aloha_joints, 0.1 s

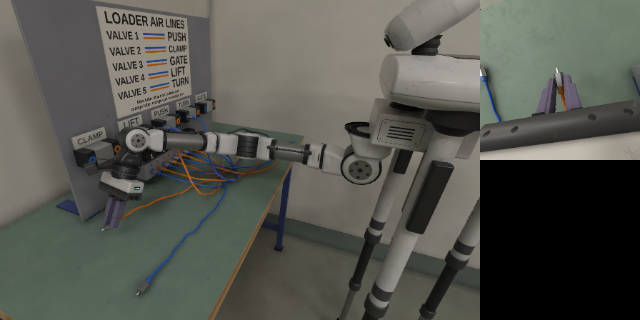R joints 2 87 -72 64 91 -78 -23, 813 420 63, 5 49 -87, 100 -10 0, 14. Torso joints 557. Base. Camera 304 758 503, 36 -82 -44, -91 -41 2
[0.031, 1.523, -1.257, 1.122, 1.593, -1.356, -0.408, 0.13, 0.557, 0.000, 0.000, 0.000]

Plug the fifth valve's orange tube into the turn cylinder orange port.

[0.117, 1.584, -1.244, 1.250, 1.606, -1.385, -0.227, 0.00, 0.557, 0.000, 0.000, 0.000]
